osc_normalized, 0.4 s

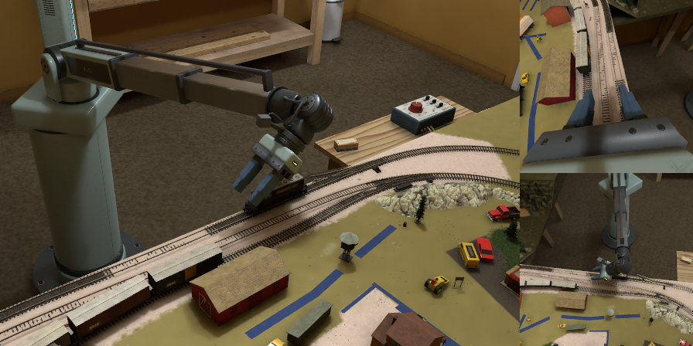R 783 -742 1098, -54 -55 -64, -71 70 0, 46. Camera 929 -1699 1821, -10 81 -57, 99 16 4

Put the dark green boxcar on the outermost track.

[-0.247, -0.494, -0.015, -0.008, 0.013, 0.000, 0.03]
